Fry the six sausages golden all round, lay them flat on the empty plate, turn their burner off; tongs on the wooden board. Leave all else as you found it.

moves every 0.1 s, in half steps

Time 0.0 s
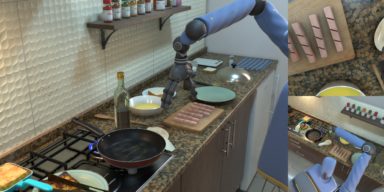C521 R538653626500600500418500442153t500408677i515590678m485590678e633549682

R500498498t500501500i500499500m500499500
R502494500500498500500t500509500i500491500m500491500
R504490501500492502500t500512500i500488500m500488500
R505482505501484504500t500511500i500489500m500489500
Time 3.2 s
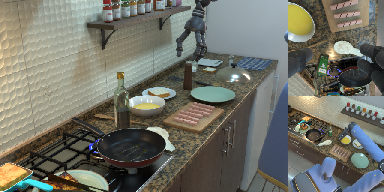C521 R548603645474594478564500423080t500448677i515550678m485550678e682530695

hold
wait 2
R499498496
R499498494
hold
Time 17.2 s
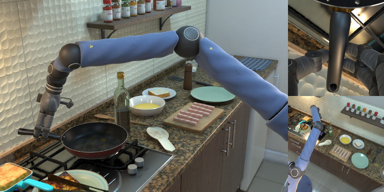C521 R395655550466594495513500401021t500478676i515522678m485522678e538571563

R481494489500490500500e472530486
R493494495
hold
hold
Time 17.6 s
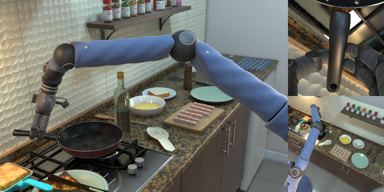C521 R393655549467594493517499402021t500478676i515522678m485522678e535574562

R503494496502498502500
R502496498
hold
hold
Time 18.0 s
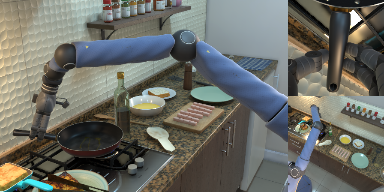C521 R393654549466594494518500402021t500478676i515522678m485522678e535574563

hold
hold
R504498499
hold
R502496498
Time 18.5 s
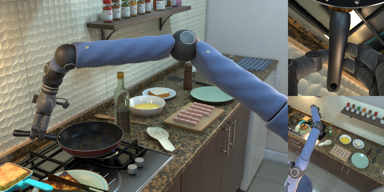C521 R393655549466594494518500402021t500478676i515522678m485522678e535574563

hold
hold
R503498496t500513495i500489496m500489496
Rt500501500i500499500m500499500
Rt500499500i500501500m500501500
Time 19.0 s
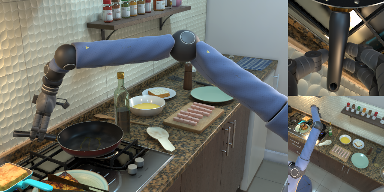C521 R393655549466594494518500402024t500477676i515523678m485523678e535574563

Rt500498500i500503500m500503500
Rt500497500i500504500m500504500
Rt500492500i500508500m500508500
Rt500488500i500510500m500510500
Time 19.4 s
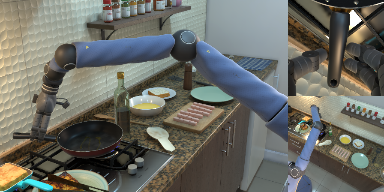C521 R393655549466594494518500402031t500473677i515527678m485527678e535574563

R500498498t500491500i500507500
hold
hold
hold
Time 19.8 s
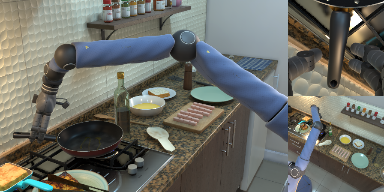C521 R393655549466594494518500402048t500464677i515534678m485534678e535574563

hold
R505488497
R506470497
R515448494500502498500
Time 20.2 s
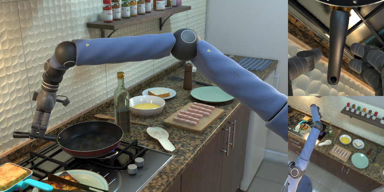C521 R393652549466594494518500402048t500464677i515534678m485535678e536573562

R526430485
R539434465501504496500t500497500i500504500m500503500
R554454443501508494500
R565474424499512490500t500497500e521466483
